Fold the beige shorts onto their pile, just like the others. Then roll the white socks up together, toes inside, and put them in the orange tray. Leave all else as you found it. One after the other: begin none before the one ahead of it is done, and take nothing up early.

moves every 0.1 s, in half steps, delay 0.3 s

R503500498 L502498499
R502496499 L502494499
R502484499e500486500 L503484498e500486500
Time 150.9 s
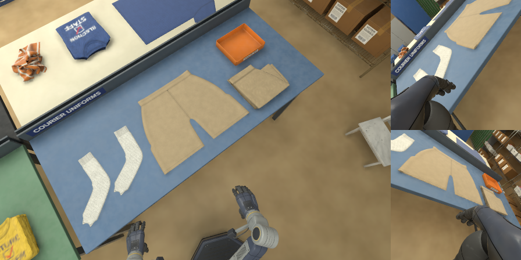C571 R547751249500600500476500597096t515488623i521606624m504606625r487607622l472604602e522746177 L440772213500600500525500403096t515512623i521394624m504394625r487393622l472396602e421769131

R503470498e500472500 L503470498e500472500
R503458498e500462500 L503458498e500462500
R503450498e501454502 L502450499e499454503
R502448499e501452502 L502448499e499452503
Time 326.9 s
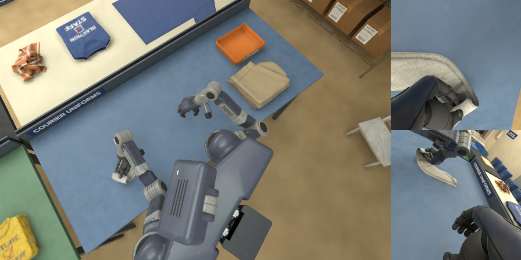C571 R491761361500600500400500493044t515517624i521576625m504576625r487577622l472579609e574749334 L400787284464526410491403476001t515459623i521442625m504444625r488448622l472446610e453758262

L502508503481500507500
L505514509
L507518512503500498500
L507512508
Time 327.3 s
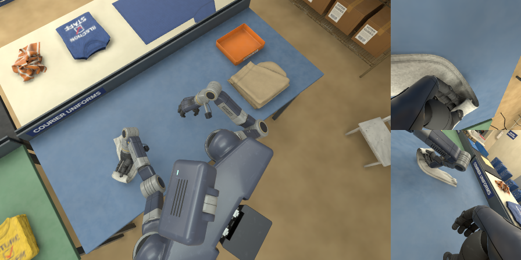C571 R491761361500600500400500493044t515517624i521576625m504576625r487577622l472579609e574749334 L401788285463499407500400501001t515459623i521442625m504444625r488448622l472446610e449750268

hold
hold
hold
hold
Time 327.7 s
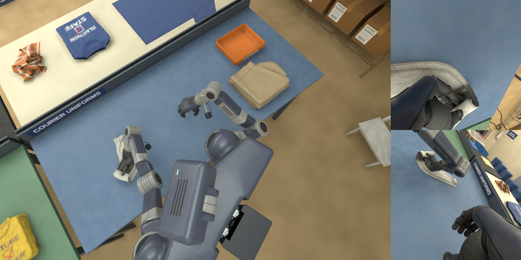C571 R491761361500600500400500493044t515517624i521576625m504576625r487577622l472579609e574749334 L402791288463499407500400501001t515459623i521442625m504444625r488448622l472446610e448746270

hold
hold
L500498496
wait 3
L500500488506500499500
L497500479514502496500e526542473
L497502479520502495500
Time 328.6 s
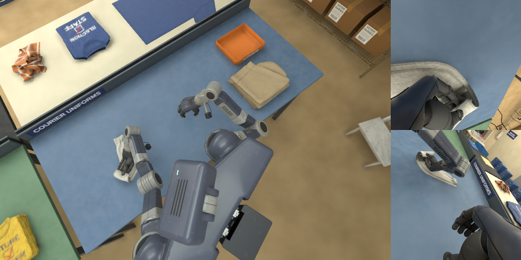C571 R491761361500600500400500493044t515517624i521576625m504576625r487577622l472579609e574749334 L401791288463499407500400501001t515459623i521442625m504444625r488448622l472446610e448747270

L496502486522500494500
L498504492523500491500
L500504496524500490500
L501504497526500489500
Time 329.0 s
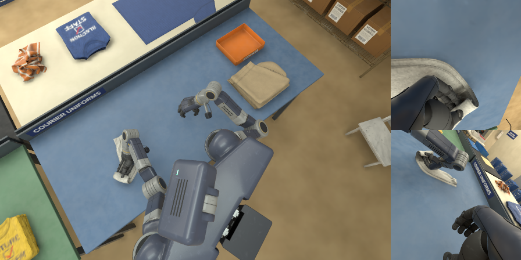C571 R491761361500600500400500493044t515517624i521576625m504576625r487577622l472579609e574749333 L401792285463511408497401489001t515459623i521442625m504444625r488448622l472446610e452754265

L500504496526500489500
L501504497525500492500
L501502497523500491500m500508496
L502500499519500493500
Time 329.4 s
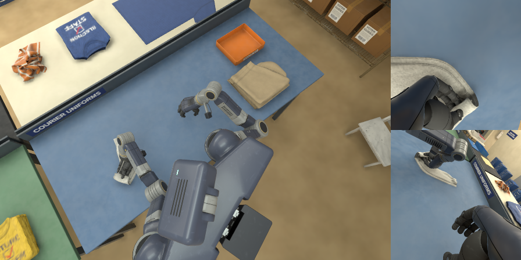C571 R491761361500600500400500493044t515517624i521576625m504576625r487577622l472579609e574749333 L400794284465534413488406468001t515459623i521442625m504443626r488448622l472446610e455759260

L502502499516500495500
hold
hold
hold
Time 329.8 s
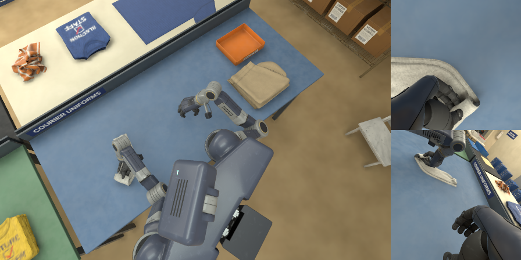C571 R491761361500600500400500493044t515517624i521576625m504576625r487577622l472579609e574749333 L401795285467547419484412456001t515458623i521442625m503444626r488448622l472446610e456761258

L501498502507498496500t503481492i499512496m501507497r500499500l500499500
L501496506517498493500t501492497i500506498m501503498r500496500l500496500
L502496503524500490500t500504501i500500499m501498500r500492500l499492500
L503496501530500487500t500509501i500498500m500496499r500492500l499492500
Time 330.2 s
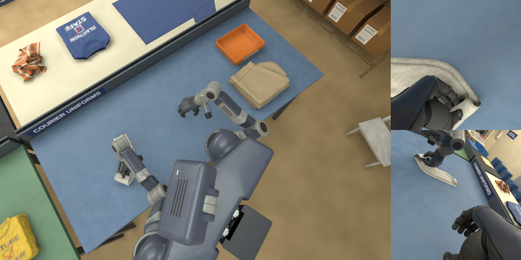C571 R491761361500600500400500493044t515517624i521576625m504576625r487577622l472579609e574749333 L401795285468551420482414452001t515458623i521442625m503443626r488448622l472446610e457762258

L502496499531500489500t500511501i500496500m500495499r500493500l500494500
L500496500529500490500t500510501l501496500
L500496500529500490500t500505500i500497500m500497500r500496500l501496500e507506496
L500496500529500490500i500497500m500497500r500496500l500496500
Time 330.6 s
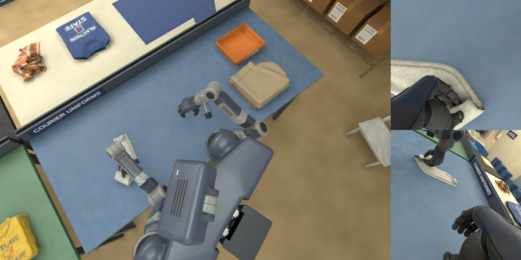C571 R491761361500600500400500493044t515517624i521576625m504576625r487577622l472579609e574749333 L402795287473569433476428436011t515466624i521440625m504440625r488440622l472438610e458763256

L502498499529500490500
L501500497530500487500t500501500i500498500r500498500l500498500
L501500497530500487500r500499500
L501500497529498490500i500499500m500499500r500499500l500499500
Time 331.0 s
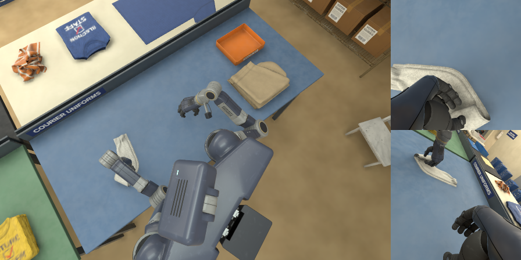C571 R491761361500600500400500493044t515517624i521576625m504576625r487577622l472579609e574749333 L402795288479584450470445422020t515471624i521436625m504436625r488435622l472433610e459765254

L500500496529498490500
L500500496531500489500
L499500494531500489500
L498502492531500489500i500499500m500499500r500502500l500501500e502502496
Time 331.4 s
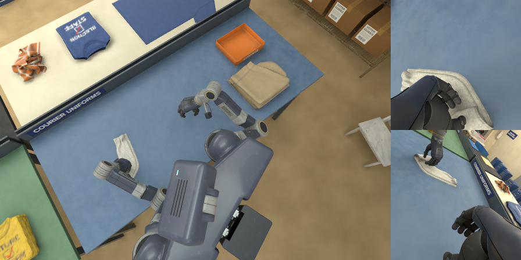C571 R491761361500600500400500493044t515517624i521576625m504576625r487577622l472579609e574749333 L402796289486593467467464413022t515472624i521435625m504435625r487434622l472432610e459766253

L498502492529500490500i500500501m500500501r500501500l500500499
L499500494529500490500i500499500m500499500r500502500l500502500
L499500491531500489500t500495499i500502499m500501500r500504500l500504500
L499502491530500487500t500500501i500501500m500501500r500499500l500499500
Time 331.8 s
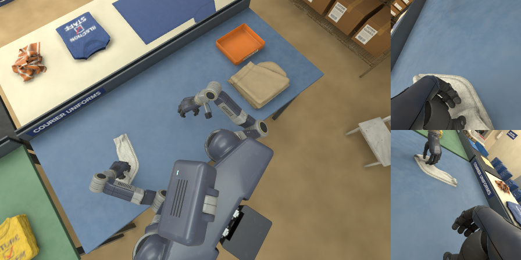C571 R491761361500600500400500493044t515517624i521576625m504576625r487577622l472579609e574749333 L402796289495600492465491407023t515472624i521434625m504434625r487435622l472433609e460768250

L499500494518500492500t500501500
L500500496t500503501
hold
hold
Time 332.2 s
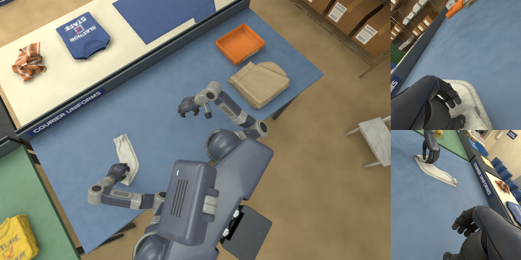C571 R491761361500600500400500493044t515517624i521576625m504576625r487577622l472579609e574749333 L402796288502599511465511407020t515470624i521435625m504434625r487436622l472434609e459769249

hold
L499500491500498500500 B501500498
L499500482 B502499494
L497500476500496500500 B503498489
L496500470500494500500 B504498486
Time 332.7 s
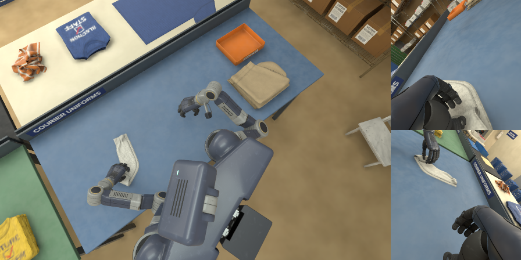C571 R491761361500600500400500493044t515517624i521576625m504576625r487577622l472579609e574749333 L402796288503599511465512407022t515472625i521435626m504435625r487434622l472432609e459769249

L497498463500492500500 B505497483
L495500456500492500500 B505497481
L496500454500492500500 B505497480
L497500455500492500500e504506491 B506497480
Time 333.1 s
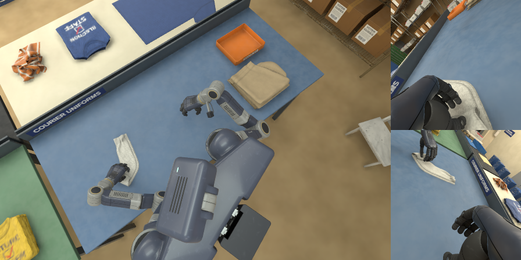C571 R494761363500600500400500497044t515517624i521576625m504576625r487577622l472579609e576749333 L402796288503599511465512407022t515472625i521435626m504435625r487434622l472432609e459770249

L495500456500492500500 B506497480
L496500461500494500500t500500499 B505497481
L496500465500494500500 B504497484
L497498472 B504498488
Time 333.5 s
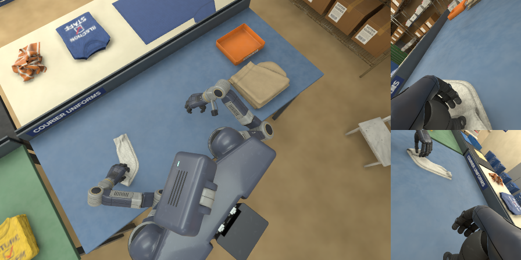C571 R500761367500600500400500503044t515517624i521576625m504576625r487577622l472579609e580749331 L402796288502599511466512407022t515472625i521435626m504435625r487434622l472432609e459772252

L498500480500498500500 B503499492
L498500489500498500500 B501499495
hold
Lt500500501
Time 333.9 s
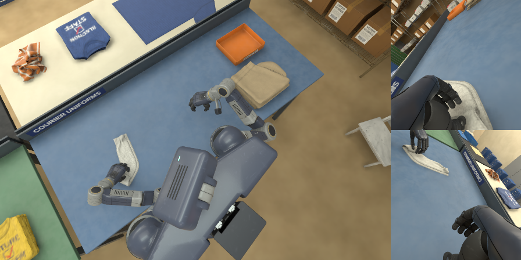C571 R505761369500600500400500507044t515517624i521576625m504576625r487577622l472579609e583749330 L402796288502599511465511407022t515472624i521435626m504435625r487434622l472432609e458773254

L501500497
hold
hold
hold
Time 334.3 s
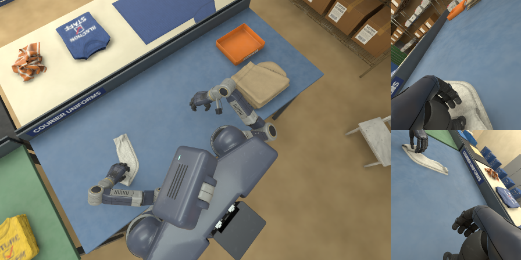C571 R506761369500600500400500508044t515517624i521576625m504576625r487577622l472579609e584749330 L402796288502599511465511407022t515472624i521435626m504435625r487434622l472432609e458773254

hold
L496492486t500501500i500499500m500499500r500499500l500499500
L492486475t500502500i500498500m500498500r500498500l500498500
L489488469503500501500e482506485
L487494466506500499500t500503500i500497500m500497500r500497500l500497500e478516459
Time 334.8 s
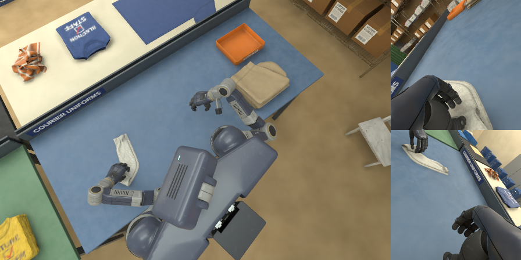C571 R506761369500600500400500508044t515517624i521576625m504576625r487577622l472579609e584749330 L402796288502599511465511407022t515472625i521435626m504435625r487434622l472432609e458773254

L486500464508500498500e479518448
L489504465511500496500t500502500i500498500m500498500r500498500e484514454
L491512468520500491500e489508465
L491520473528500488500t500499500i500501500m500501500r500501500l501501500e494506474
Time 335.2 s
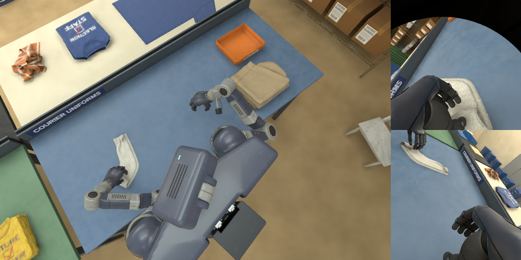C571 R506761369500600500400500508044t515517624i521576625m504576625r487577622l472579609e584749330 L399794282503599514465514407027t515474625i521432626m504432625r487431622l472429609e454776248

L494524482524500493500t500499500i500501500m500501500
L498522492512500497500t500497500i500503500m500503500r500503500l500503500
L499512498508500498500t501492498i500505499m500502499r500507500l500506500
L501510502507500496500t501487497i500508498m500503499l500506500
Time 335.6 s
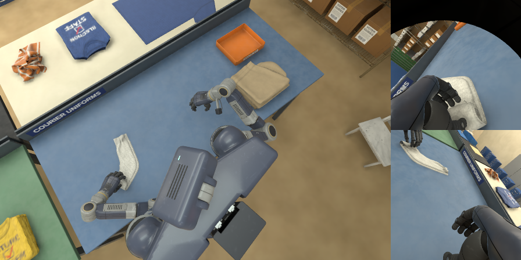C571 R506761369500600500400500508044t515517624i521576625m504576625r487577622l472579609e584749330 L397796277509596527466528410029t515475625i521431626m504431625r487430622l472428609e452777242

L502508503509500495500t502481494i499511497m500505498r500505500l500505500
L501504502513500495500t502484494i499509497
L502502499516500495500i499507498m500505499r500502500l500502500e500502488
L502500499518500494500t501492497i500507498r500502500l500502500
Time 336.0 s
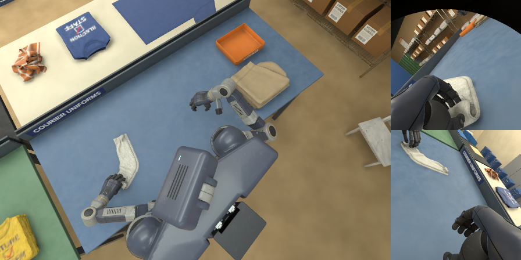C571 R506761369500600500400500508044t515517624i521576625m504576625r487577622l472579609e583749330 L397799277511593536467537413012t515463622i521438624m504434624r487437622l472435609e452777241

L502500499518500494500t501492497l500502500e497504488
L501500502519500493500t501491497i500508498m500503499r500502500l500502500
L502500499518500492500m500504499r500502500l500502500
L500498500518500494500t501490496i500509497r500502500
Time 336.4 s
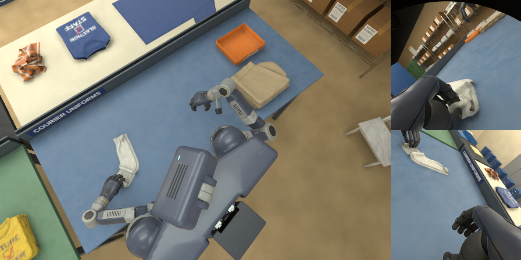C571 R506761369500600500400500508044t515517624i521576625m504576625r487577622l472579609e584749330 L397799277515587547469549418002t516457620i521440624m504438624r487440622l472437609e451778239

Li500510497r500502500l500502500
L501498497t501489496m500504499
hold
Lr500501500l500501500
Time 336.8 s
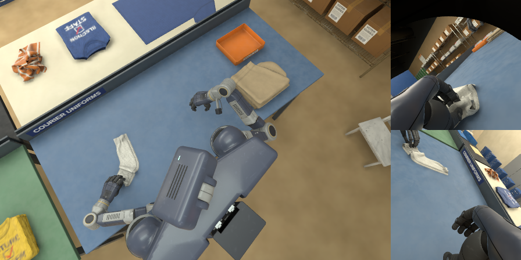C571 R505761369500600500400500508044t515517624i521576625m504576625r487577622l472579609e584749330 L398799278519580557472560425001t516456620i521440624m504440624r487441622l472440609e451778239

Lt501488495i499511496m501504499l500501500
Lr500501500
Lr500501500l500501500
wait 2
Li499512496m500504498
hold
L500502500r500501500
L501502502m500504499
